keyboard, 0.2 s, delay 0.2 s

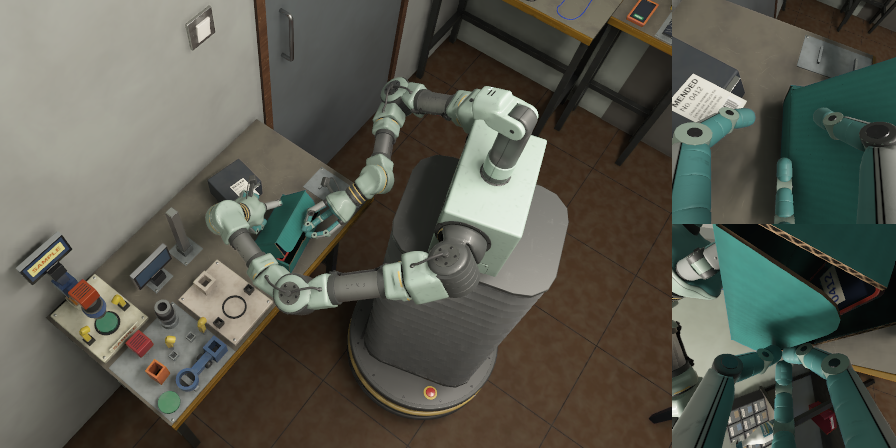R -5 1531 820, -78 44 -45, 58 78 -25, 5, tips 0 -11 147, 9 2 145, -9 5 147. L -129 1543 896, 36 74 57, 88 -47 5, 68, tips 0 42 147, 36 -21 147, -37 -21 147. Base. Camera 1647, 4 88 48, 100 -5 0

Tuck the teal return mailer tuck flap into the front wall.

R> x1 index 2 2 2
